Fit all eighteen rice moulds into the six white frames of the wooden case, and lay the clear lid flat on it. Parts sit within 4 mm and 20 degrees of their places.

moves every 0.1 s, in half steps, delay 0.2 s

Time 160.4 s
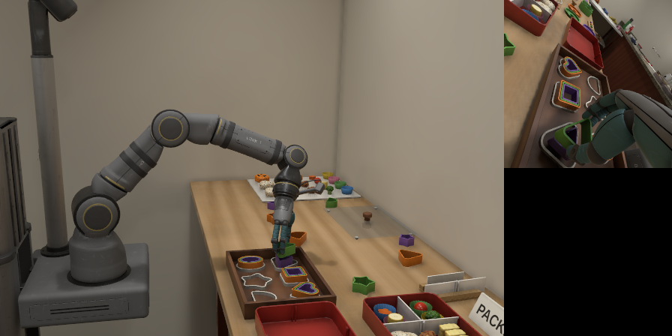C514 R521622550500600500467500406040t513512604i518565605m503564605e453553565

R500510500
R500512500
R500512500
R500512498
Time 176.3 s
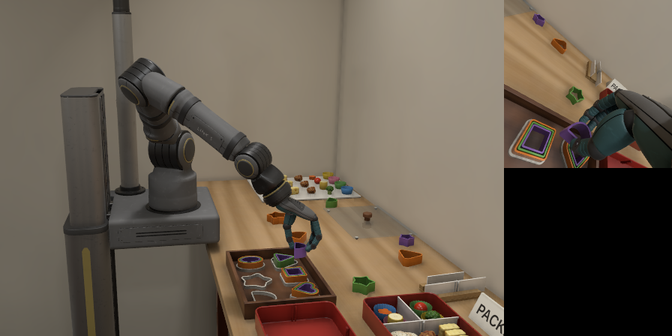C514 R526610522500600500599500490022t513520605i518555606m503555605e440526552

R433534429500464500500
R459548437500472502500
R480552460500482502500
R494542480
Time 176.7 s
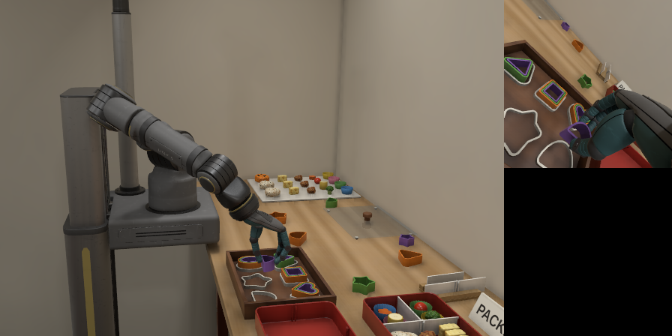C514 R510614510501600500599499512022t513520605i518555606m503555605e424539547

R498528494
hold
hold
hold
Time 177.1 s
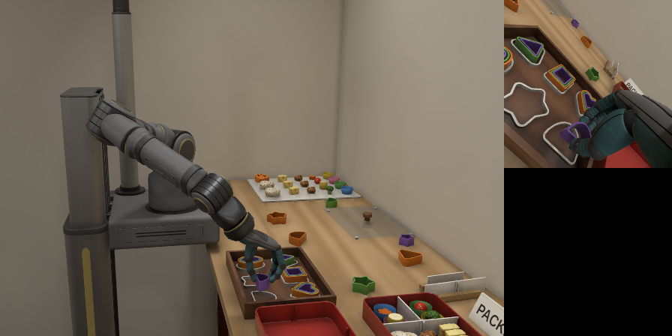C514 R508622506500600500598500518022t513520605i518555606m503555605e424547542

hold
hold
hold
R504500502
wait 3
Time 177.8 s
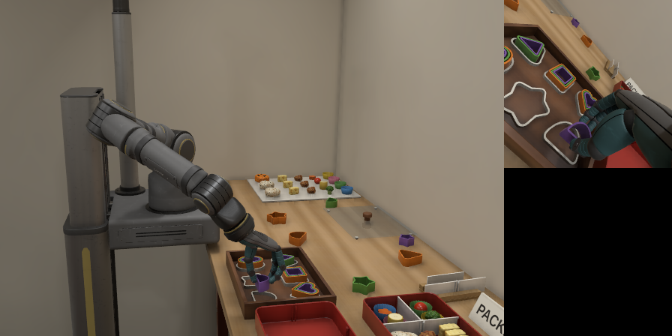C514 R508622507500600500598500518022t513520605i518555606m503555605e424547542

R504508500502500502500
R508520500504502504500
R508528500504502504500
R506530500
R504526500
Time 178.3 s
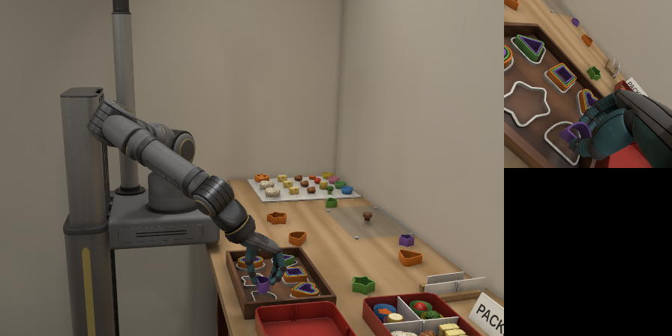C514 R508623507499600501598501517022t513520605i518555606m503555605e425547542

R502520500502500500500
R502514500
R502508500
hold
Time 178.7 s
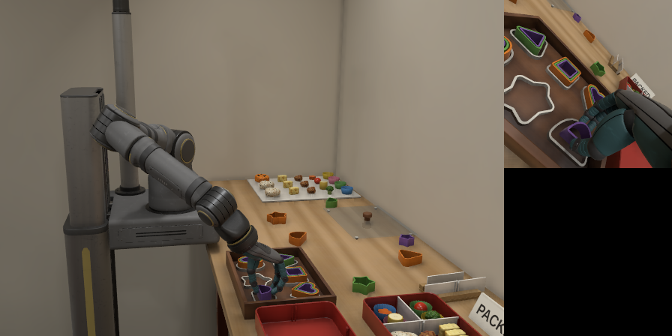C514 R509628506498600503599501517022t513520605i518555606m503555605e427550540

hold
hold
Rt500504499i499497499m500499500
Rt500501500i500499500m500499500
Rt500499500i500501500m500501500
